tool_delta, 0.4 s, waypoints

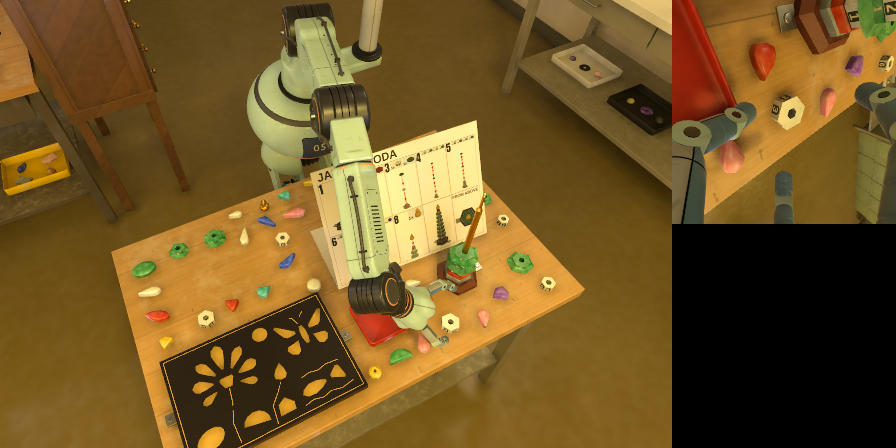R 199 969 485, 57 79 22, 81 -48 -33, 93, tips 0 -35 151, 62 36 147, -49 28 147. Base. Camera 1029, -1 79 61, 100 2 0

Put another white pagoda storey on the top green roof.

R500500499500499499487t500525496i504502499m500500500 B499500500
